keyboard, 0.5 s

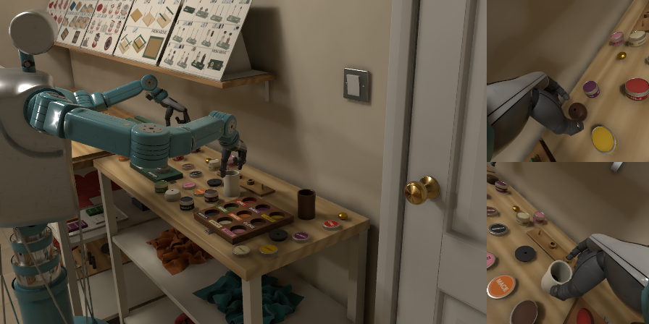R -59 569 1512, -19 97 16, 64 0 77, 43, tips 15 7 124, 15 87 125, 6 44 74. L -289 571 2013, 2 99 -15, -99 0 -14, 35, tips 14 -13 124, 15 -81 126, 6 -44 74. Base. Camera 656, -1 34 94, 100 4 0

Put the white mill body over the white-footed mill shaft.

R> a2 f10 w2 x2 middle -1 0 0
